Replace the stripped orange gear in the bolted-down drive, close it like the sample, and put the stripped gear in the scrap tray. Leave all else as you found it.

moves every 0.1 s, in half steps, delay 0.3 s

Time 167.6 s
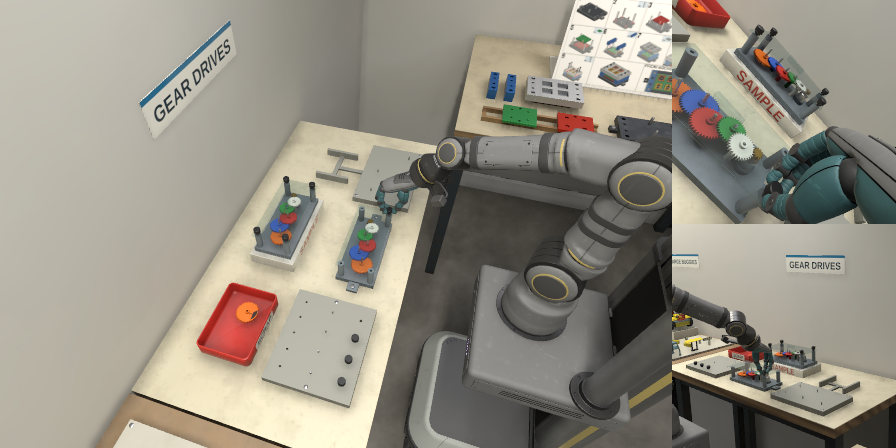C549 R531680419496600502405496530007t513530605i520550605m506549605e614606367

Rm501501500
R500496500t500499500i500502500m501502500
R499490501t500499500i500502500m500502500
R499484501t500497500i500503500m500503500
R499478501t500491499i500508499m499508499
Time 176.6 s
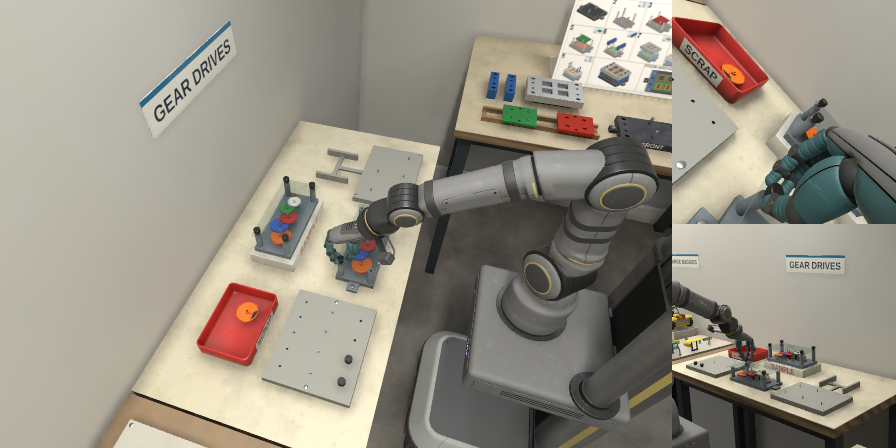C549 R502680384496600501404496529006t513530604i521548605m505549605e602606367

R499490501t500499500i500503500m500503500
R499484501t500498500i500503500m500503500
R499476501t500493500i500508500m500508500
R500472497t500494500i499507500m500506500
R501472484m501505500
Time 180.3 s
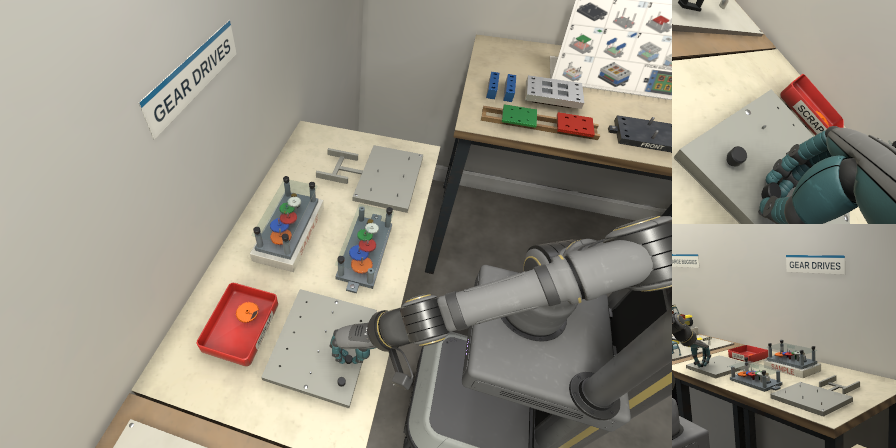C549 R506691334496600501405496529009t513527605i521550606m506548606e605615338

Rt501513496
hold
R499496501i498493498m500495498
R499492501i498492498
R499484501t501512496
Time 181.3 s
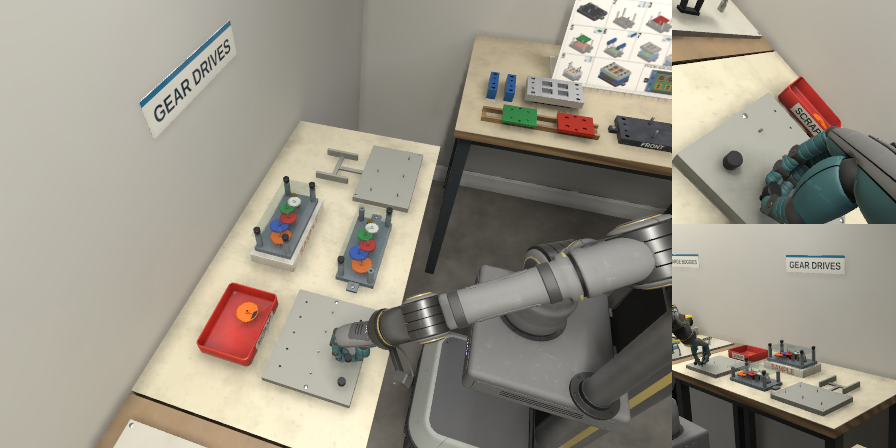C549 R506688334496600501404496529007t512529604i520549606m505547605e606614338

R504466562t502514495i498491497
R508466588
R512466609
R513466626t501516494i498490496m499494497
R514468635
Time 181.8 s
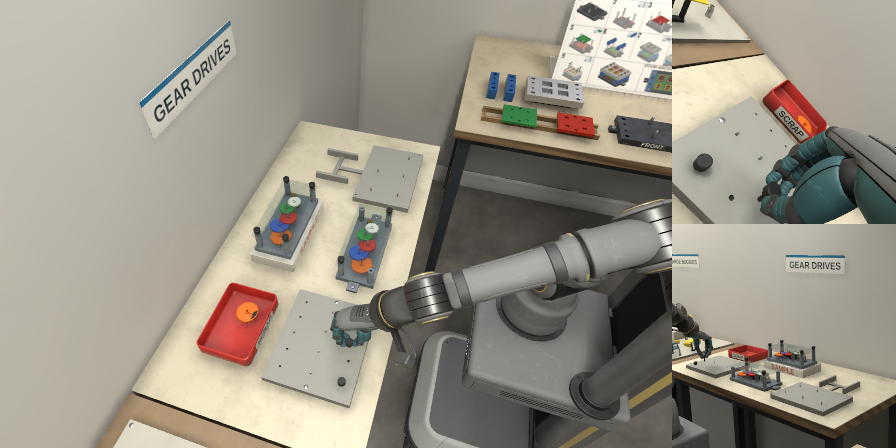C549 R506681340496600501404496529007t513529604i520549606m506546605e608612343

R513470640
R515470641
R515474644
R515480644
R515490647
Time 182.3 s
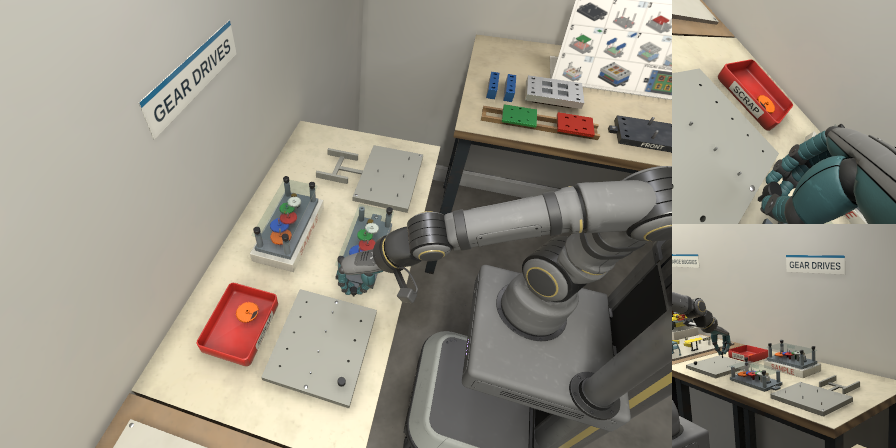C549 R509674364496600501404496529006t512529604i520549606m505546605e612608354

R515498647
R515504647
R515506644
R516510640
R514512627
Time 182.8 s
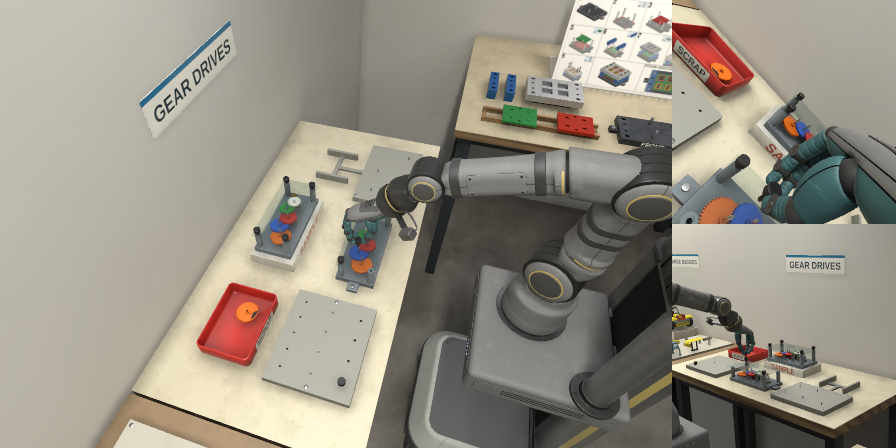C549 R512672393496600500404496529006t512529604i520549606m505546605e611606362

R511514610
R508518585
R506520561
R504518537
hold
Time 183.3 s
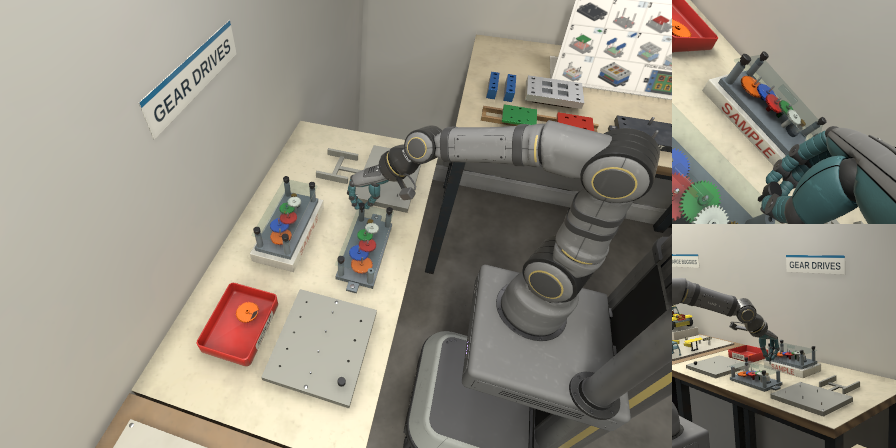C549 R514674418496600500404496529006t512529604i520549606m505546605e605605371

R500502506501502501500
R499500501
hold
hold
R500502500
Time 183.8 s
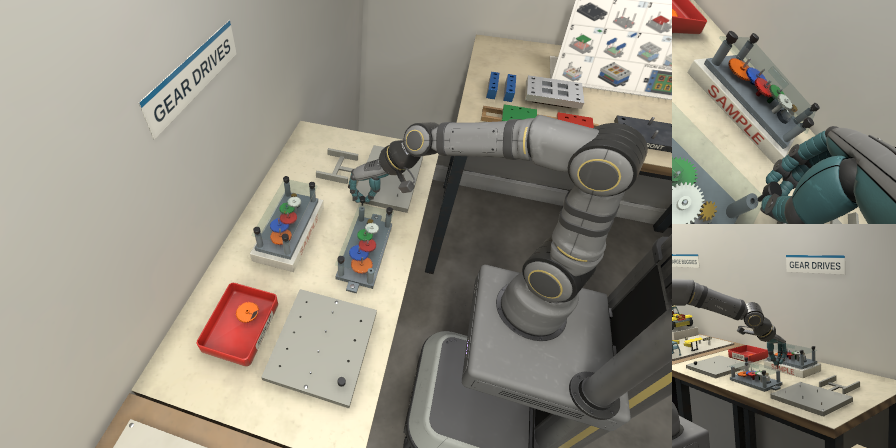C549 R515676425496600501405496530006t512529604i520549606m505546605e602606375

R499504499
R499506499
R497506500
R499506501
R500506500
hold
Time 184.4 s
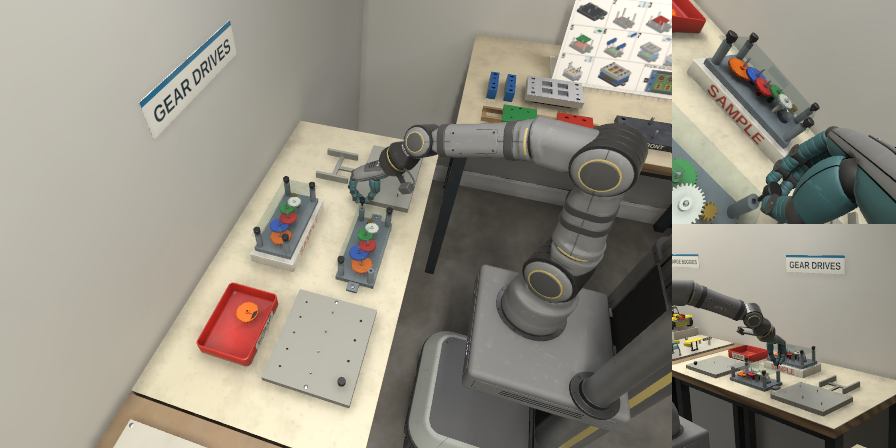C549 R515677424496600501405495530006t512529604i520549606m505546605e602606375

R500504500
R499504501
R499506501
R499508501
R500510500
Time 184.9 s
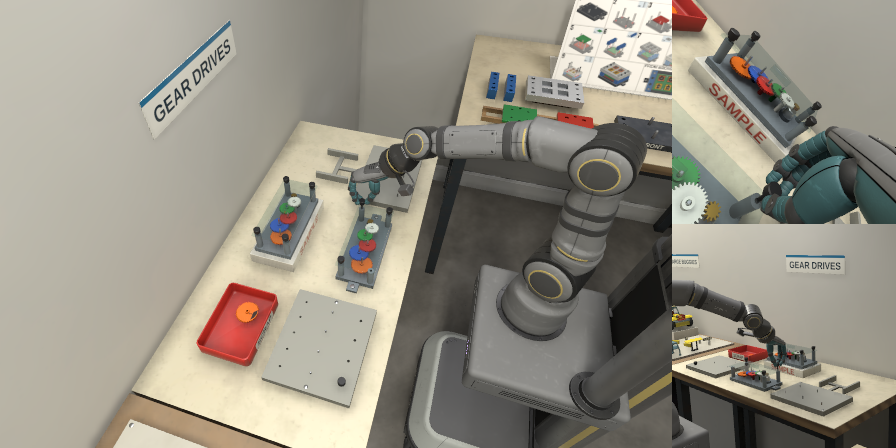C549 R515678424496600501405495530006t512529604i520549606m505546605e602606375

R500510500
R500510500
R499508501
hold
hold
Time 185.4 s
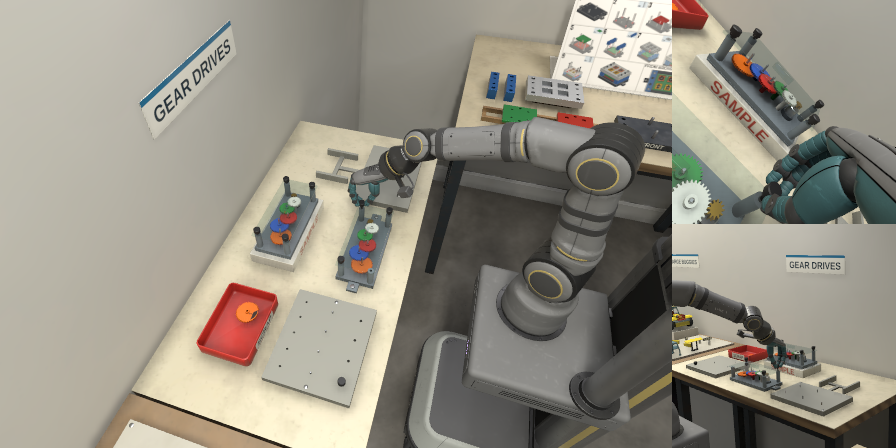C549 R515679424496600501405496530006t512529604i520549606m505546605e602606375

hold
R500500500
hold
Rt502512496i499492497m500496498
Rt501504499i500497499m500499499
R500498500t500499500i500501500m500501500
Rt500499500i499502500m500501500
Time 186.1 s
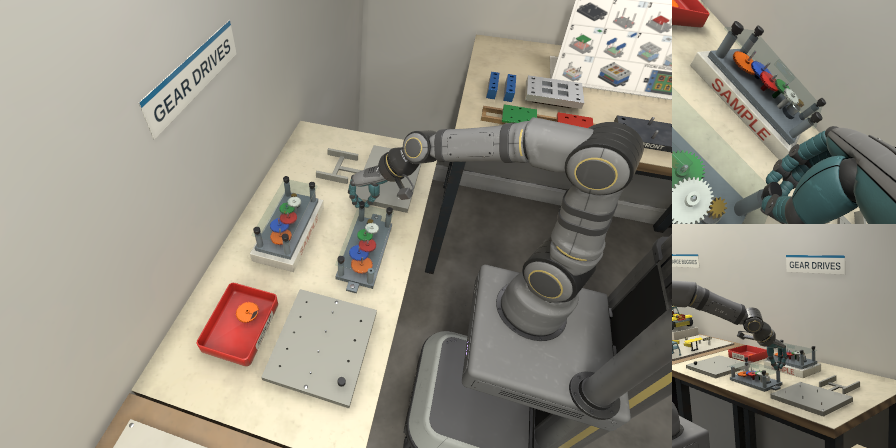C549 R515680424496600501405495530006t512529604i520549605m505546605e601606376

R500496500t500498500i499502500m500502500
R500490500t500498500i499502500m500502500
R499484501t500494500i500506500m500507500
R499478501t501493500i500507500m500510500
R499474499t501495500m500508500
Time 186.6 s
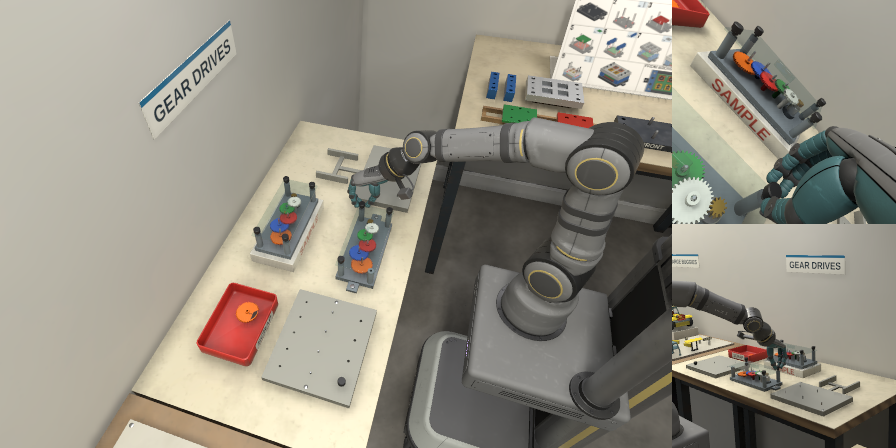C549 R515680424496600501405495530011t512527604i520551606m506549605e601606375

R500474483t501498500m500504500
R501476465
R500482439
R500488417
R498492393
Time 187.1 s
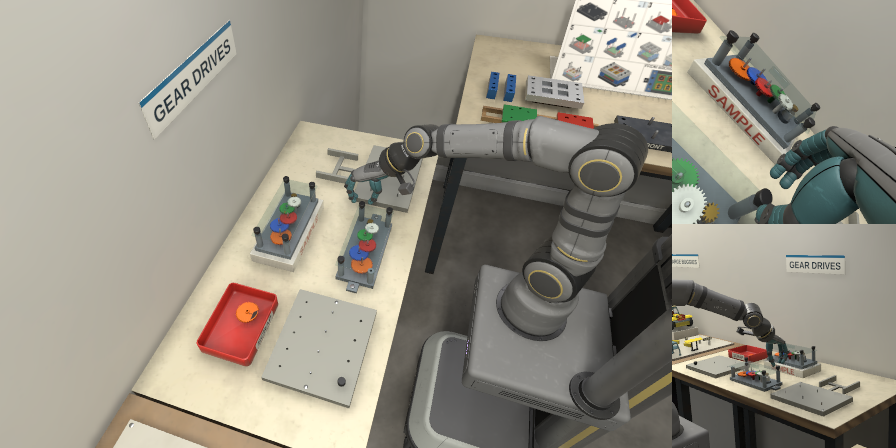C549 R515676424496600501405496530026t513520604i520558606m506558605e603606374

R496494377
R494500367e534506444
R494504364
R491510364
R490512363
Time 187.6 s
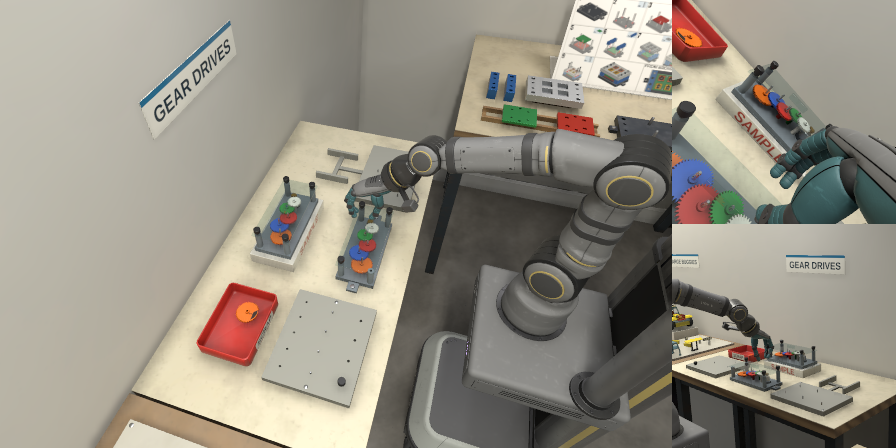C549 R515673407495600502405495530026t513520604i520559606m506558605e609606366

R486514365
R486516365
R483518365
R480518365
R477518365e479512458
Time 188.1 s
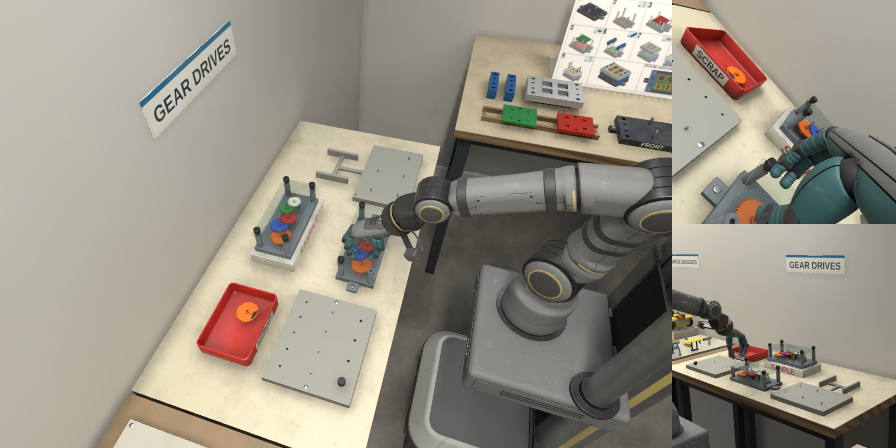C549 R513675380496600502405495530026t513520604i520559606m506558605e614607356

R476520366e473516453
R473520366e469520446
R473524369499498499500e468526441
R473526378e465526444
R475528390e465526453
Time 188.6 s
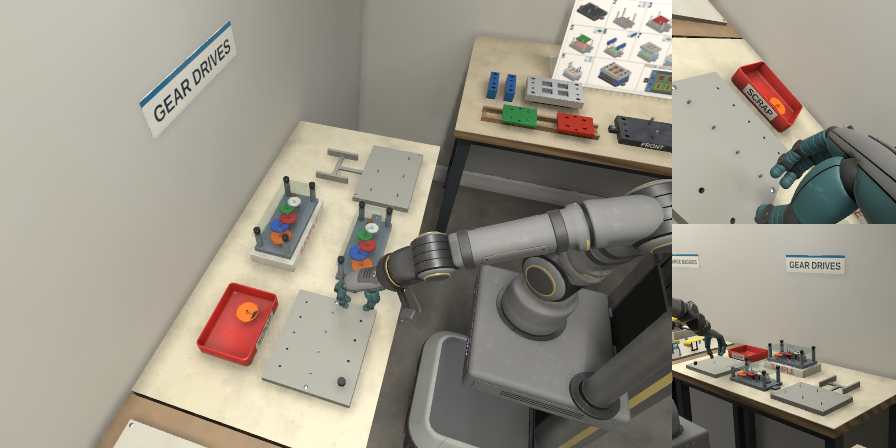C549 R509678353496600502405495530026t513520604i520559606m506558605e612610348

R478528413
R483526434
R489526459
R494526480
R498526496
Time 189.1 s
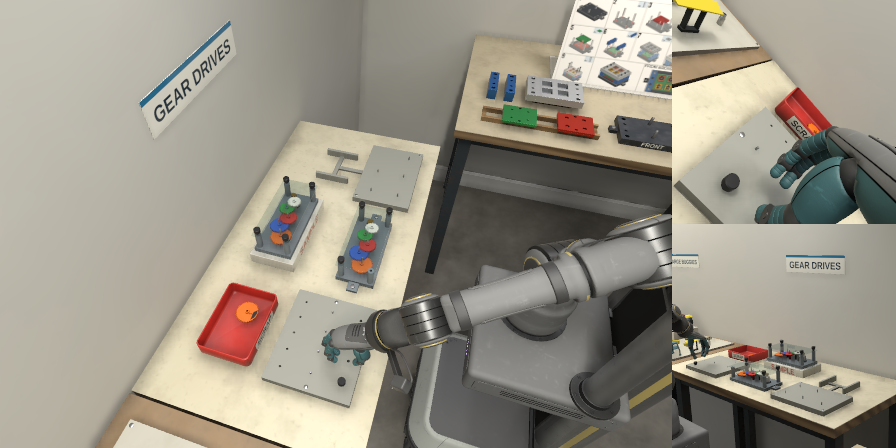C549 R504683329496600502405496530026t513520604i520559606m506558605e605615337

R499524501
R500520503
R500514503
R500508503
hold
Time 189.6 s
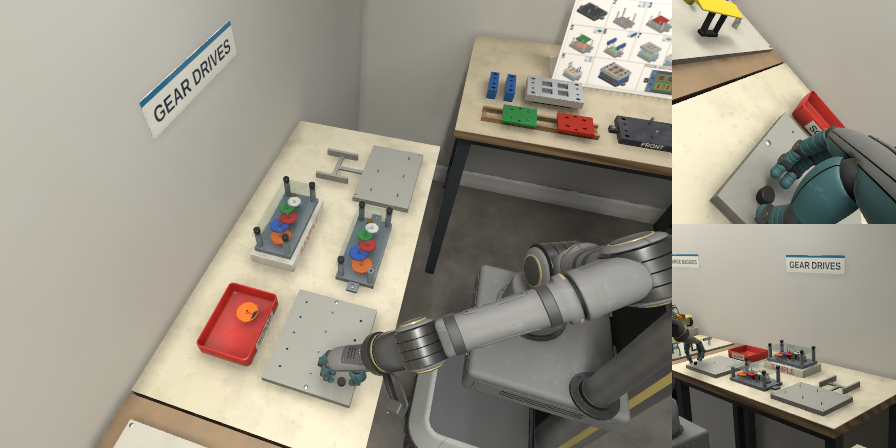C549 R503689323496600502405496530026t513520604i520559606m506558605e603618333

hold
hold
Rt500503500i500496500m500497500
Rt500506500i500494500m500495500
Ri500494500m500495500
Ri500493500m500495500
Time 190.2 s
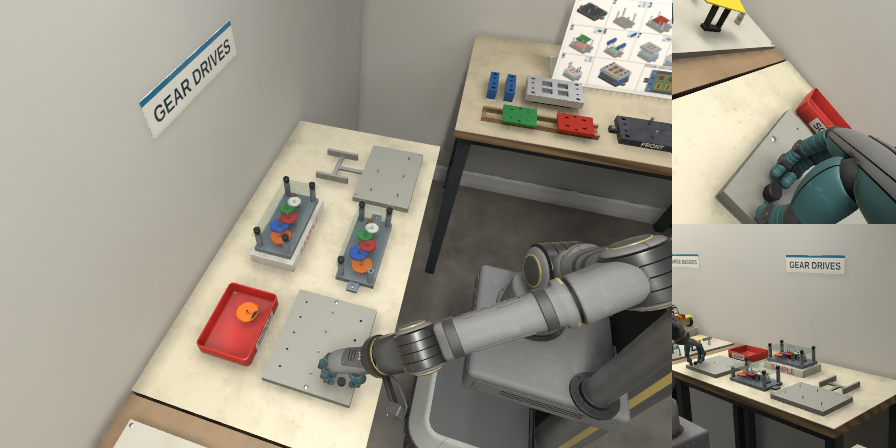C549 R503691323496600501405496530026t513520604i520559606m506558605e602618332

Rt500504500i500494500m500495500
Rt500504500i500493499m500495500
Rt500504500i500498499m500495500
Rt500499500m500495500
Rt500503499i499497499m500499499
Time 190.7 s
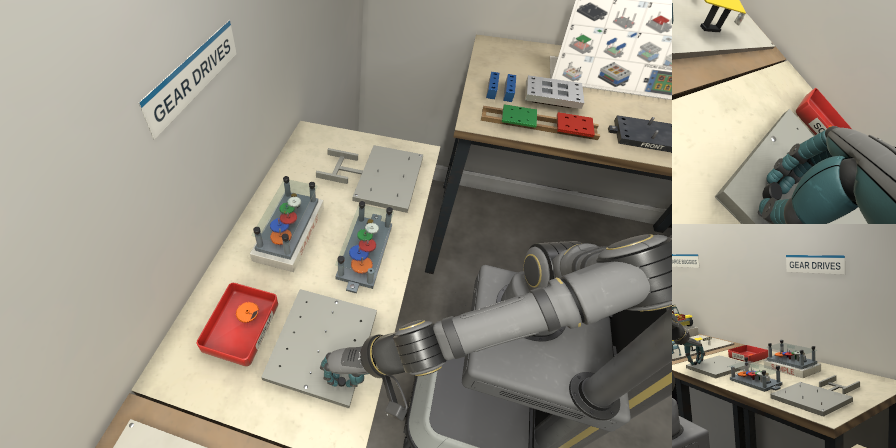C549 R503691323496600501405496530013t513526604i520550606m506552605e602618332

Rt501510497i499493498m499497498
Rt501514496i498492498m499496497
R499496501
R499492501
R500484503
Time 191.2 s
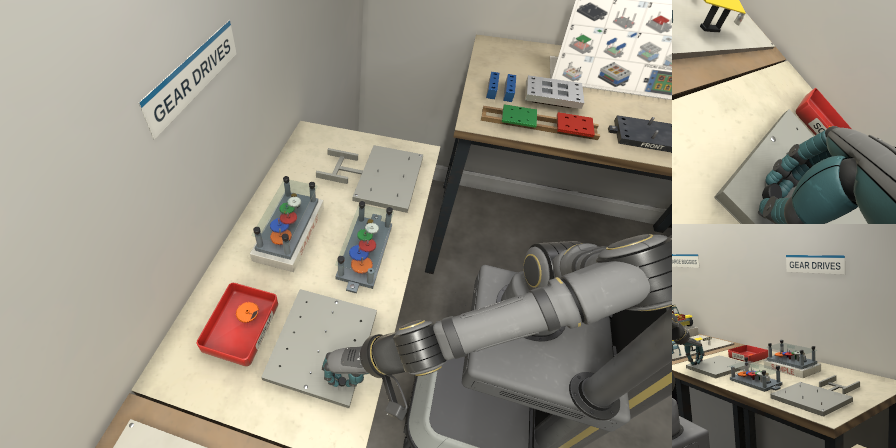C549 R502691323496600501405496530009t513527605i520549605m506548605e602618332

R500476503
R500468503
R500460506
R503460517
R508460535
